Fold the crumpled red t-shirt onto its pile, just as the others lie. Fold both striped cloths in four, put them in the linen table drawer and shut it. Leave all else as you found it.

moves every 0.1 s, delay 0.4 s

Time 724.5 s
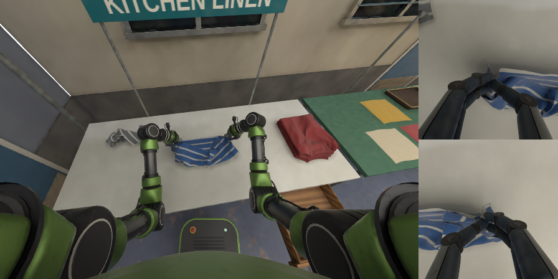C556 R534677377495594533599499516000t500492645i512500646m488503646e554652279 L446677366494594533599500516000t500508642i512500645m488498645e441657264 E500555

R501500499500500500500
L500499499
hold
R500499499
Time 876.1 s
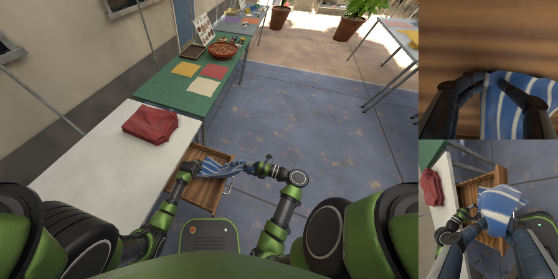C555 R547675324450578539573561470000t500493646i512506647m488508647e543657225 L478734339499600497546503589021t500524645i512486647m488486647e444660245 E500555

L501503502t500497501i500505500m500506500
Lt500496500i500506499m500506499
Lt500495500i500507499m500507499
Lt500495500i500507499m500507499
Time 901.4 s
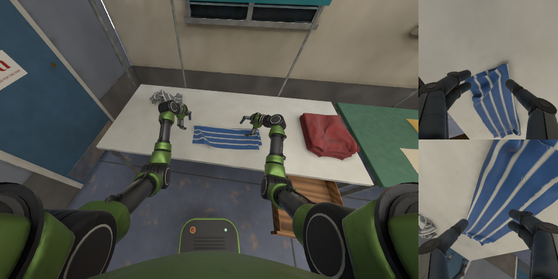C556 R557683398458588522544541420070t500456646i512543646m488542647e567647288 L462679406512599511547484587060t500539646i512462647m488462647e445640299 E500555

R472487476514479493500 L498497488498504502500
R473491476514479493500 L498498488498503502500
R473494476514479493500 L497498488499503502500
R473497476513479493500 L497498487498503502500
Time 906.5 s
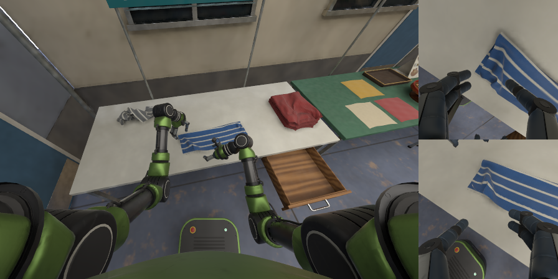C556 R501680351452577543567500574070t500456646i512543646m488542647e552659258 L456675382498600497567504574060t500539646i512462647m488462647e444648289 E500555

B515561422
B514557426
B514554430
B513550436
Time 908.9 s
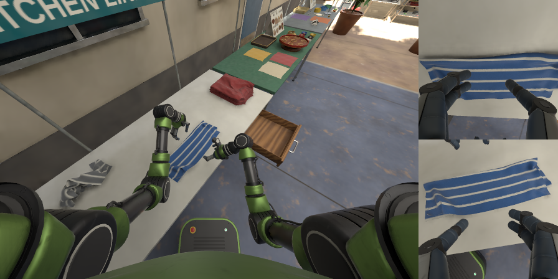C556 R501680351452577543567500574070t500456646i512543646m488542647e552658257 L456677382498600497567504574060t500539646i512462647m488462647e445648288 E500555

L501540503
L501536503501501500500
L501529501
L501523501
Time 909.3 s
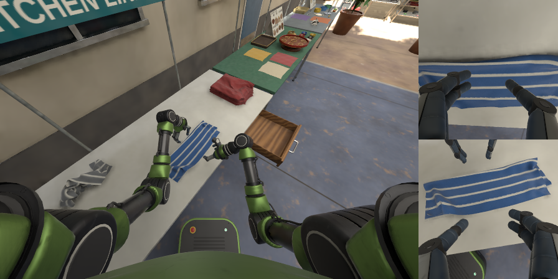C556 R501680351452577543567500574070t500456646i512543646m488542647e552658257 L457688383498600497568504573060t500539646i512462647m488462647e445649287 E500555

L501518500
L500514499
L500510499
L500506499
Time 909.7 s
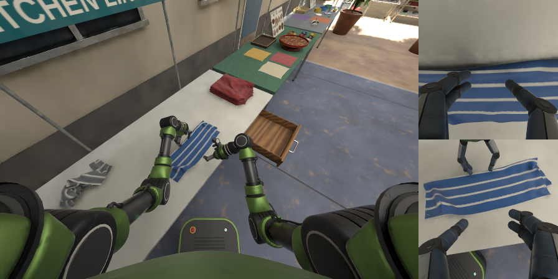C556 R501680351452577543567500574070t500456646i512543646m488542647e552658257 L457700384498600497568504573060t500539646i512462647m488462647e445649287 E500555

L500503499
hold
hold
Lt500495500i500505500m500505500
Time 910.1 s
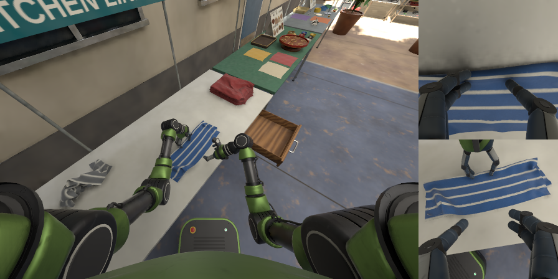C556 R501680351452577543567500574070t500456646i512543646m488542647e552658257 L457705384498600497568504573060t500539646i512462647m488462647e445649286 E500555

hold
Lt500495500i500505500m500505500
Lt500495500i500505500m500505500
Lt500495500i500505500m500505500
Lt500495500i500505500m500505500
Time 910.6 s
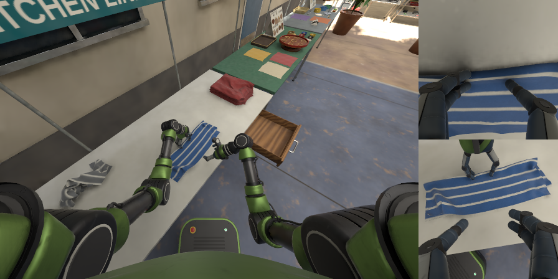C556 R501680351452577543567500574070t500456646i512543646m488542647e552659257 L457706385498600498568503573058t500538646i512463647m488463647e445649287 E500555

Lt500495500i500505500m500505500
Lt500495500i500505500m500505500
Lt500495500i500505500m500505500
Lt500495500i500505500m500505500
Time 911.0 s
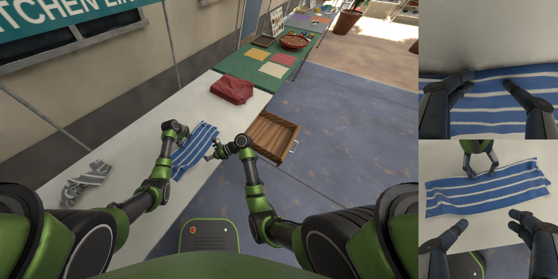C556 R501680351452577543567500574070t500456646i512543646m488542647e552658257 L457706385498600498568503573048t500533646i512468647m488469647e445649287 E500555

Lt500495500i500505500m500505500
Lt500495500i500505500m500505500
Lt500495500i500505500m500505500
Lt500495500i500506500m500505500
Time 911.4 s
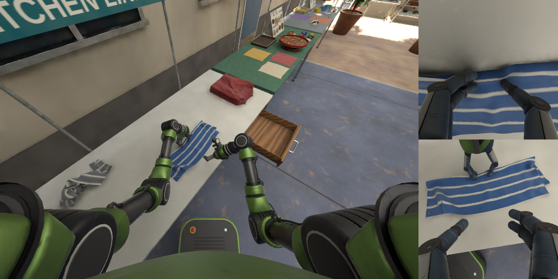C556 R501680351452577543567500574070t500456646i512543646m488542647e552658257 L457706385498600498568503573038t500529646i512473647m488475647e445649287 E500555

Lt500495500i500506500m500505500
Lt500495500i500506500m500506500
Lt500495500i500506500m500506500
Lt500495500i500506500m500506500
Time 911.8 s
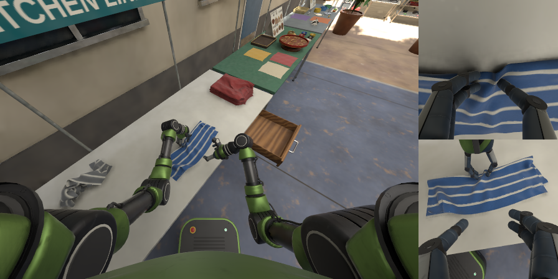C556 R501680351452577543567500574070t500456646i512543646m488542647e552658257 L457706385498600498568503573027t500524646i512478647m488480647e445649287 E500555

Lt500495500i500506500m500506500
Lt500494499i500506499m500507499
Lt500499499i500506499m500508499
Li500506500m500503499
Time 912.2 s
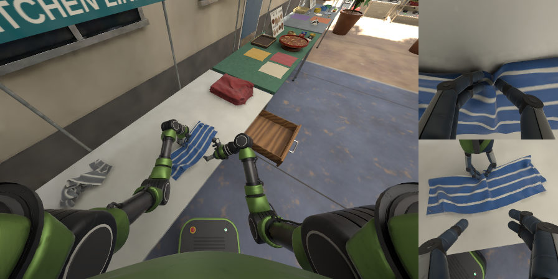C556 R501680351452577543567500574070t500456646i512543646m488542647e552658257 L457706385498600498568503573016t500519646i512485647m488486647e445649287 E500555

Li500506500
Li500506500
Lt500499500i500507499
Lt500487495i500510495m500511495
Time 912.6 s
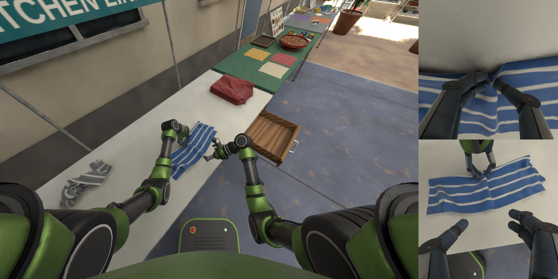C556 R501680351452577543567500574070t500456646i512543646m488542647e552658257 L457706385498600498568503573010t500517646i512491647m488489648e445649287 E500555

Lt500475488i500518490m500520490
Lt500468481i500523485m500526486
hold
Lt500472484
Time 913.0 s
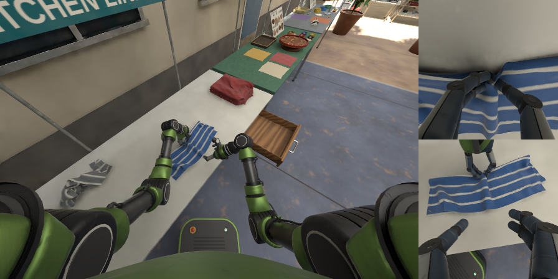C556 R501680351452577543567500574070t500456646i512543646m488542647e552658257 L457706385498600497568503573009t500519646i512496647m488490647e445649287 E500555

hold
hold
hold
hold
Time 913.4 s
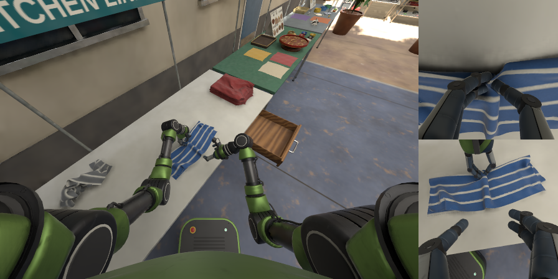C556 R501680351452577543567500574070t500456646i512543646m488542647e552658257 L457706385498600497568503573000t500513643i512497646m488494645e445649287 E500555

R500501499501500501500 L500499499
R501504499502500502500 L500497499
R502509499504500504500 L500494499
R503513499505501505500 L500490499
R504517499507501507500 L500487499
R505520498508501509500 L500485499
R505521498509501510500 L500482499
R505523498510501510500 L501480499
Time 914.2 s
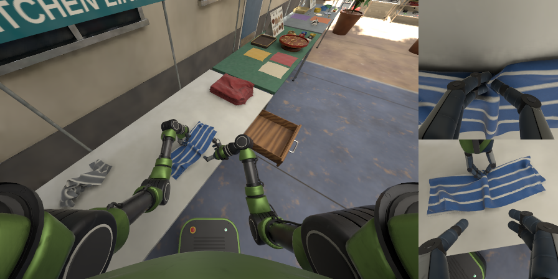C556 R501681351451575544567500574070t500456646i512543646m488542647e553659256 L457705384498600497568504573000t500512643i512497646m488494646e445649286 E500555

R505522499510501510500 L501479499
R505522498510501510500 L501479499
R505521499509501509500 L501480499
R504519498508501508500 L501481499
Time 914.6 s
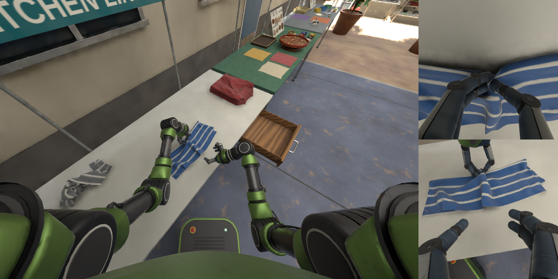C556 R502687351445567550568500574070t500456646i512543646m488542647e554659250 L457701384498600497568503573000t500511642i512498646m488494646e445649286 E500555

R503514498506500507500 L501485498
R502509499505500505500 L501488499
R501505499
L500496499
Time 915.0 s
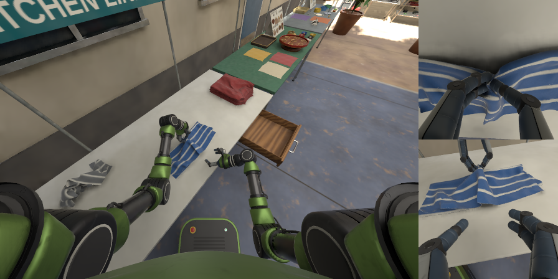C556 R504694351439555557568500573070t500456646i512543646m488542647e554660246 L457695384498600498568503573000t500511642i512498646m488494646e445649287 E500555

hold
hold
hold
hold
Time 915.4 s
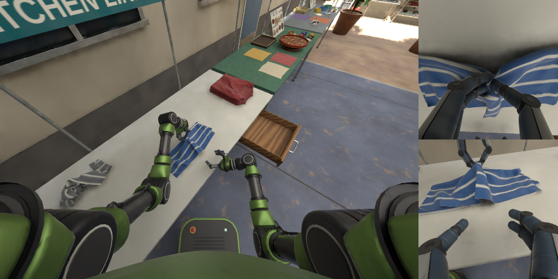C556 R504697351436547560568500573070t500456646i512543646m488542647e554660244 L458691384498600497568503573000t500511642i512498646m488494646e445648287 E500555

hold
L501499500
hold
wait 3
R498500501
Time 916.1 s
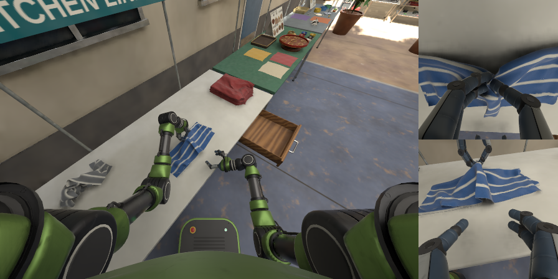C556 R504698351436547560568500573070t500456646i512543646m488542647e554660244 L458691384498600497568504573000t500511642i512498646m488494646e445648287 E500555

R495500503499500499500
R489500508498500498500
R484500512497500496500
R479501516496500495500
R475502518495500494500
R473501520494500494500
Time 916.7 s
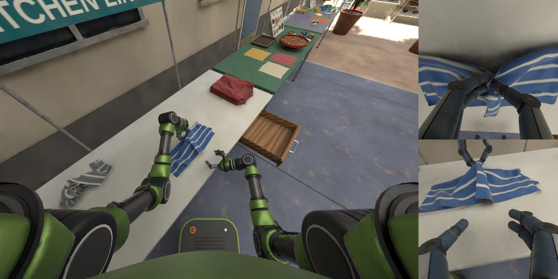C556 R504698351436547560568500573070t500456646i512543646m488542647e554660245 L458691384498600497568504573000t500511642i512498646m488494646e445648288 E500555

R473502520494500494500
R474502520495500495500
R476503518495500495500
R479503516496500496500
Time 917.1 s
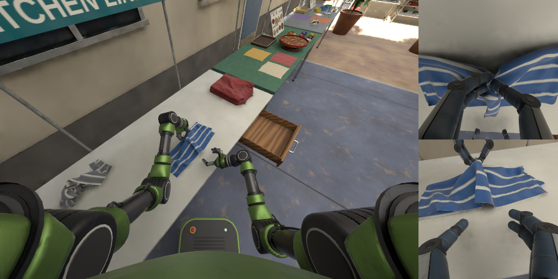C556 R498698356438552558568500573070t500456646i512543646m488542647e554659251 L458691384498600497568504573000t500511642i512498646m488494646e445648288 E500555

R481503514497500496500
R484504512498500497500
R485504510498500497500
R487504510498500498500
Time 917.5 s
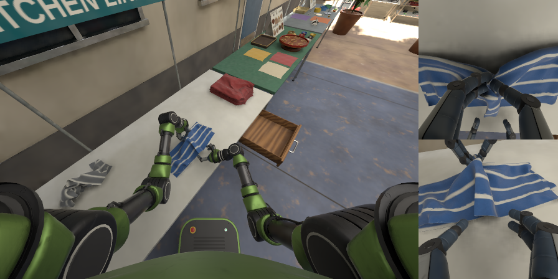C556 R490700362441560555568500573070t500456646i512543646m488542647e551658260 L458691384498600497568504573000t500511642i512498646m488494646e445648287 E500555

R487504510498500498500
R488504509498500498500
R489503508
R492502506499500499500
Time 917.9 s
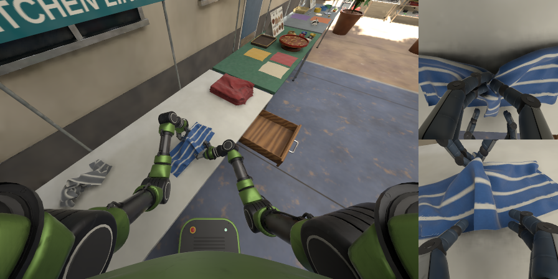C556 R484701367444564553568500573070t500456646i512543646m488542647e549656266 L458691384498600497568504573000t500511642i512498646m488494646e445648287 E500555

R494502504499500499500
hold
hold
hold
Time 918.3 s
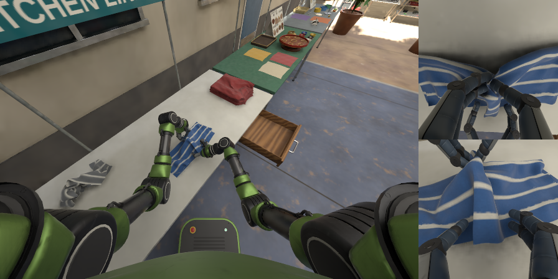C556 R480703370445566551568500573070t500456646i512543646m488542647e546655271 L458691384498600497568504573000t500511642i512498646m488494646e445648287 E500555

hold
Rt500505500i500495500m500495500
hold
Ri500495500m500495500
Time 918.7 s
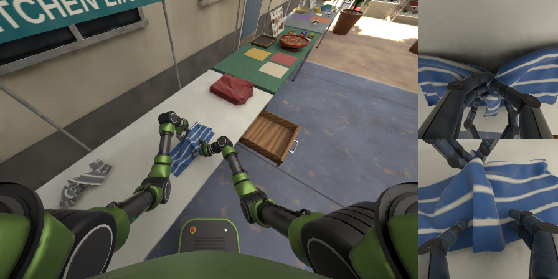C556 R479703371446567551568500573070t500456646i512543646m488542647e545654273 L458691384498600497568504573000t500511642i512498646m488494646e445648287 E500555

Rt500505500i500495500m500495500
Rt500505500i500495500m500495500
Rt500505500i500495500m500495500
Rt500505500i500495500m500495500
Rt500506500i500495500m500495500
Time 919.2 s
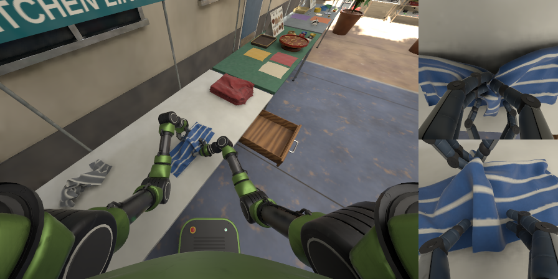C556 R479703371446567551568500573062t500460646i512539646m488538647e545654273 L458691384498600497568504573000t500511642i512498646m488494646e445648287 E500555

Rt500506500i500495500m500495500
Rt500506500i500495500m500495500
Rt500506500i500495500m500495500
Rt500506500i500495500m500495500
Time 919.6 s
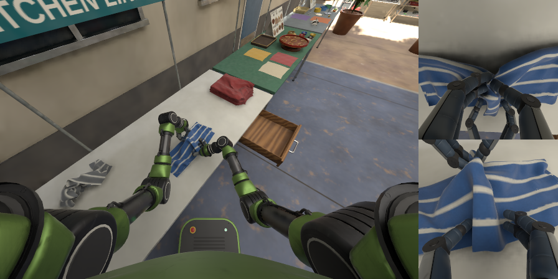C556 R479703371446567551568500573050t500466646i512533647m488533647e545654273 L458691384498600497568504573000t500511642i512498646m488494646e445648287 E500555

Rt500506500i500495500m500495500
Rt500506500i500495500m500495500
Rt500506500i500495500m500495500
Rt500506500i500495500m500495500
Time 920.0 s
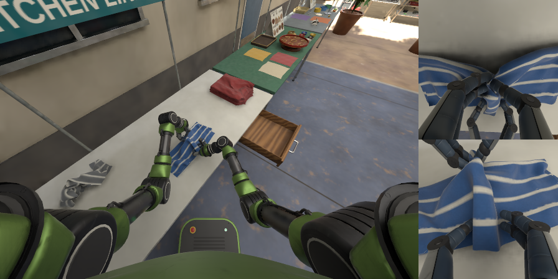C556 R479703371446567551568500573037t500473646i512528647m488527647e545654273 L458691384498600497568504573000t500511642i512498646m488494646e445648287 E500555

Rt500506500i500495500m500495500
Rt500506500i500495500m500494500
Rt500506500i500495500m500494500
Rt500506500i500495500m500494500
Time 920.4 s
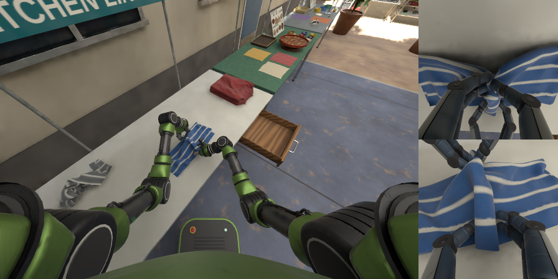C556 R479703371446567551568500573024t500480646i512522647m488521647e545654273 L458691384498600497568504573000t500511642i512498646m488494646e445648287 E500555

Rt500506500i500495500m500494500
Rt500506499i500495500m500494499
Rt500507499i500495500m500494499
Rt500507499i500495500m500494499
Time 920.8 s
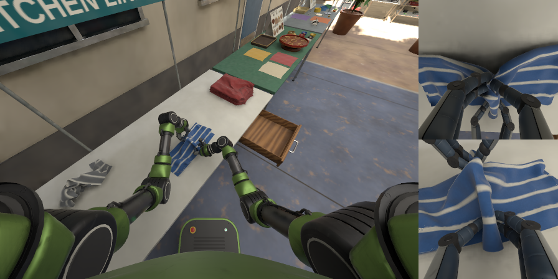C556 R479703371446567551568500573011t500488646i512516647m488515647e545654273 L458691384498600497568504573000t500511642i512498646m488494646e445648287 E500555

Rt500502499i500494500m500494500
Ri500493499m500498499
Ri500492499
Ri500492499
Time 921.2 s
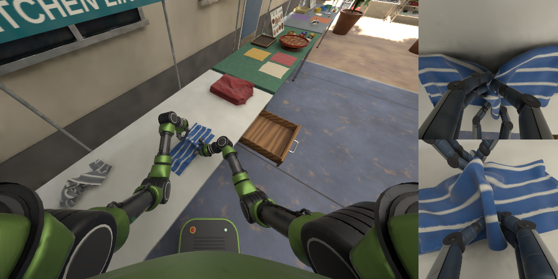C556 R479703371446567551568500573002t500492647i512511647m488511647e545654273 L458691384498600497568504573000t500511642i512498646m488494646e445648287 E500555

Rt500505498i500494499m500497499
Rt500517492i500489494m500488495
Rt500528484i500480488m500478490
Rt500536475i500473483m500472485
